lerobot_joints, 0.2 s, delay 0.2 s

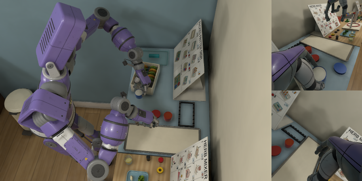R joints 60 34 -46 129 30 -106 59, 435 -100 183, -1 0 -100, 100 -1 -1, 63, tips 15 8 125, 23 86 125, 6 85 126, -10 40 66. L joints 89 69 -101 112 107 -30 -7, 384 159 89, -28 -34 -90, -78 63 0, 28, tips 15 -16 124, 15 -74 126, 6 -44 66, -10 -42 59. Torso joints 504. Base. Camera 512 -770 1395, -9 58 -81, 100 5 -8
{"right_j1.pos": 59.8, "right_j2.pos": 34.1, "right_j3.pos": -46.4, "right_j4.pos": 129.2, "right_j5.pos": 30.0, "right_j6.pos": -106.1, "right_j7.pos": 58.9, "right_grip.pos": 65, "right_thumb_x.pos": 15.0, "right_thumb_y.pos": 7.7, "right_thumb_z.pos": 124.5, "right_index_x.pos": 23.5, "right_index_y.pos": 85.7, "right_index_z.pos": 125.3, "right_middle_x.pos": 5.9, "right_middle_y.pos": 85.4, "right_middle_z.pos": 125.5, "right_ring_x.pos": -9.9, "right_ring_y.pos": 40.0, "right_ring_z.pos": 66.0, "left_j1.pos": 89.0, "left_j2.pos": 69.1, "left_j3.pos": -101.2, "left_j4.pos": 111.8, "left_j5.pos": 106.7, "left_j6.pos": -30.3, "left_j7.pos": -6.5, "left_grip.pos": 29, "left_thumb_x.pos": 14.5, "left_thumb_y.pos": -16.1, "left_thumb_z.pos": 124.3, "left_index_x.pos": 14.5, "left_index_y.pos": -74.1, "left_index_z.pos": 125.6, "left_middle_x.pos": 6.2, "left_middle_y.pos": -43.9, "left_middle_z.pos": 66.5, "left_ring_x.pos": -9.7, "left_ring_y.pos": -41.6, "left_ring_z.pos": 58.9, "t1.pos": 504.2, "forward.pos": 0.0, "left.pos": 0.0, "turn_left.pos": 0.0}

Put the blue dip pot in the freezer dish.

{"right_j1.pos": 59.8, "right_j2.pos": 34.1, "right_j3.pos": -46.4, "right_j4.pos": 129.1, "right_j5.pos": 29.9, "right_j6.pos": -106.1, "right_j7.pos": 58.9, "right_grip.pos": 66, "right_thumb_x.pos": 15.1, "right_thumb_y.pos": 7.4, "right_thumb_z.pos": 124.5, "right_index_x.pos": 23.4, "right_index_y.pos": 85.9, "right_index_z.pos": 125.3, "right_middle_x.pos": 5.9, "right_middle_y.pos": 85.4, "right_middle_z.pos": 125.5, "right_ring_x.pos": -10.4, "right_ring_y.pos": 40.2, "right_ring_z.pos": 65.7, "left_j1.pos": 88.3, "left_j2.pos": 74.9, "left_j3.pos": -91.9, "left_j4.pos": 102.4, "left_j5.pos": 127.2, "left_j6.pos": -53.9, "left_j7.pos": -36.9, "left_grip.pos": 14, "left_thumb_x.pos": 14.9, "left_thumb_y.pos": -22.7, "left_thumb_z.pos": 123.6, "left_index_x.pos": 15.2, "left_index_y.pos": -67.7, "left_index_z.pos": 124.8, "left_middle_x.pos": 6.2, "left_middle_y.pos": -43.9, "left_middle_z.pos": 66.9, "left_ring_x.pos": -9.7, "left_ring_y.pos": -41.7, "left_ring_z.pos": 58.9, "t1.pos": 504.1, "forward.pos": 0.0, "left.pos": -0.1, "turn_left.pos": 0.0}
